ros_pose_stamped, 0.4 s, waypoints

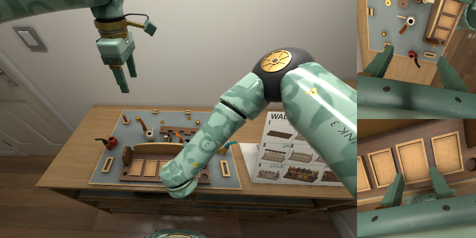R 336 5 63, 38 0 -93, 0 -100 0, 46. L 497 165 365, 0 0 -100, -100 0 0, 78. Base. Camera 144 3 578, 68 2 -73, 3 -100 0
right_pose: {position: {x: 0.3358, y: 0.0051, z: 0.0629}, orientation: {x: 0.982, y: -0.002, z: 0.191, w: 0.001}}
right_gripper: {position: 0.0455}
left_pose: {position: {x: 0.4969, y: 0.1652, z: 0.3648}, orientation: {x: 0.707, y: -0.707, z: -0.001, w: 0.001}}
left_gripper: {position: 0.0777}
base: {forward: 0.0000, left: 0.0000, turn_left: 0.000}

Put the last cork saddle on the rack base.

right_pose: {position: {x: 0.3367, y: 0.0050, z: 0.0518}, orientation: {x: 0.982, y: -0.002, z: 0.191, w: 0.001}}
right_gripper: {position: 0.0404}
left_pose: {position: {x: 0.4970, y: 0.1651, z: 0.3648}, orientation: {x: 0.708, y: -0.707, z: -0.002, w: -0.005}}
base: {forward: 0.0001, left: 0.0001, turn_left: 0.000}
